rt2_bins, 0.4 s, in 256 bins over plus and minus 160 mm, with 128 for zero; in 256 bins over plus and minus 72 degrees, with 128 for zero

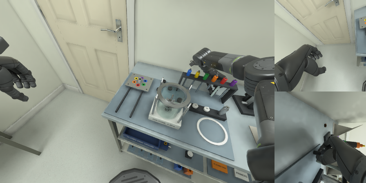R 454 -564 835, -63 10 -77, -5 -100 -8, 3, tips 15 34 124, 16 59 125, 6 44 69, -10 40 61, -21 40 55. L 414 247 1057, 0 0 -100, -100 -9 0, 39, tips 15 -20 125, 21 -74 126, 4 -74 125, -12 -75 122, -27 -77 109. Base. Head -13 41. Camera 133 -19 1301, 65 -16 -74, -22 -98 3

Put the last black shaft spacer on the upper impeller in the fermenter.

0 129 128 132 128 128 128 255 128 128 128 128 127 128 128 128 125 128 129 126 128 129 126 128 128 128 128 128 128 149 128 128 128 128 128 128 128 128 128 128 128 128 128 128 128 128 128 128 128 128
